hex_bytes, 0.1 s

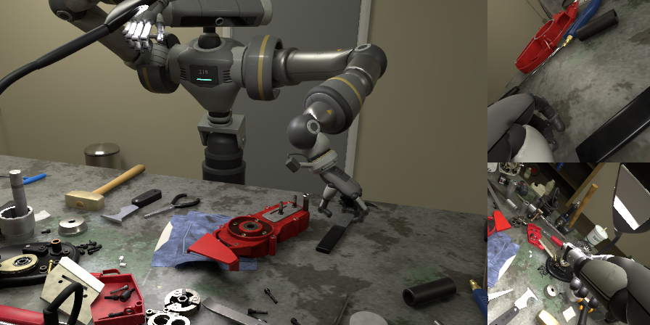R -209 104 1027, 0 100 0, -28 0 -96, 0, tips 54 80 67, 19 67 88, 4 71 93, -11 66 89, -26 58 76. L 210 421 812, 1 100 0, -88 1 48, 27, tips 13 -12 90, 14 -67 91, 5 -37 62, -8 -34 56, -18 -32 50. Camera 445, 0 34 94, 100 -1 0

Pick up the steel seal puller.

800800800800800800FFF800800800800800800800800800800800800800800800801807802800800800AA6800800800800800800800800800800800800800800800
